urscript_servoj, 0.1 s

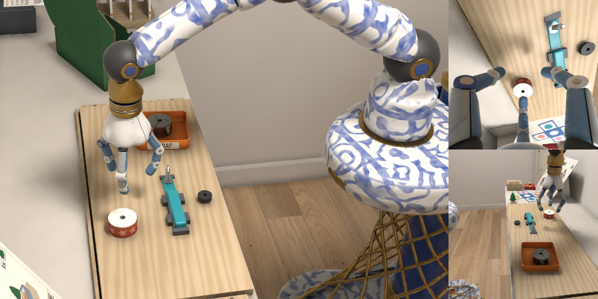R joints 16 51 12 69 -10 61 -121, 632 -95 105, -1 0 -100, -46 89 0, 69, tips 0 -42 146, 37 21 147, -37 21 147. Torso joints 537. Base. Camera 1024 992 1019, -39 -70 -59, -89 45 5
servoj([0.2775, 0.8885, 0.2029, 1.2057, -0.1792, 1.0717, -2.1122])
rq_move(132)
set_thumb([0.000, -0.042, 0.146])
set_index([0.037, 0.021, 0.147])
set_middle([-0.037, 0.021, 0.147])
set_torso([0.537])
set_base([0.000, 0.000, 0.0000])

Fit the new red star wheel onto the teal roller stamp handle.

servoj([0.1956, 0.9617, 0.2016, 1.0757, -0.1871, 1.1208, -2.0485])
rq_move(131)
set_thumb([0.000, -0.043, 0.146])
set_base([0.000, 0.000, 0.0001])
